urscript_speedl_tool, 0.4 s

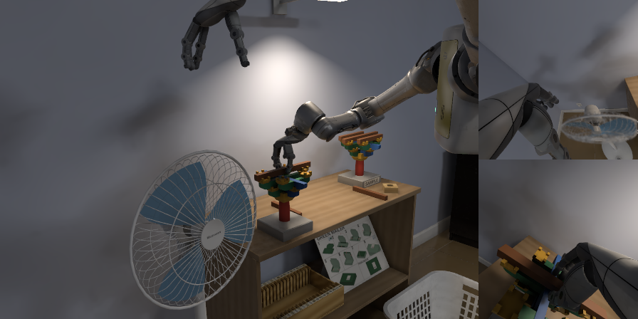R 144 386 1301, -3 100 1, -56 -2 83, 30, tips 15 27 134, 25 73 136, 7 73 136, -11 44 69. L -43 -1 825, 0 100 0, 94 0 -35, 104, tips 9 10 133, 25 -112 135, 6 -113 135, -11 -113 131. Base. Camera 629, -1 26 97, 100 5 0

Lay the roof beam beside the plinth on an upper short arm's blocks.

speedl(in_tool([0.001, -0.004, -0.062, 0.00, 0.00, -0.06]), a=5) # right
rq_move(182) # right
set_thumb([0.000, 0.000, 0.000]) # right
set_index([0.000, 0.000, 0.000]) # right
set_middle([0.000, 0.000, 0.000]) # right
set_ring([0.000, 0.000, 0.000]) # right
speedl(in_tool([0.000, 0.000, 0.000, 0.00, 0.00, 0.00]), a=5) # left
rq_move(0) # left
set_thumb([0.000, 0.000, 0.000]) # left
set_index([0.000, 0.000, 0.000]) # left
set_middle([0.000, 0.000, 0.000]) # left
set_ring([0.000, 0.000, 0.000]) # left
set_base([0.000, 0.000, 0.000])
